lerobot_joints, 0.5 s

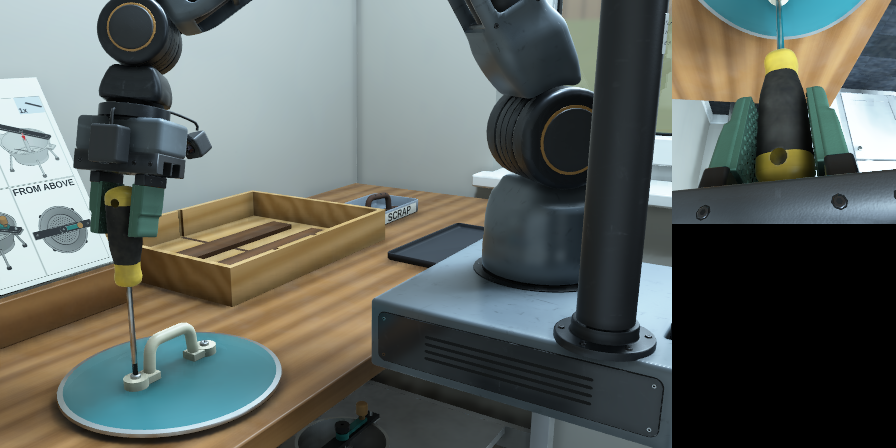R joints -46 22 103 18 48 107, 358 372 196, -6 26 -96, -95 -31 -2, 32. Torso joints 519. Base. Camera -207 797 368, 56 -79 -25, -81 -58 -1
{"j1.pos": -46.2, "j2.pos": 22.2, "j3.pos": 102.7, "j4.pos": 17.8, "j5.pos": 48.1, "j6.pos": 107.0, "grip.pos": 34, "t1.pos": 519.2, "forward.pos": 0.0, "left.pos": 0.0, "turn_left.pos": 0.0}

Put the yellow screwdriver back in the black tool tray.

{"j1.pos": -45.8, "j2.pos": 19.2, "j3.pos": 101.2, "j4.pos": 16.7, "j5.pos": 53.2, "j6.pos": 106.7, "grip.pos": 29, "t1.pos": 519.1, "forward.pos": 0.0, "left.pos": 0.0, "turn_left.pos": 0.0}
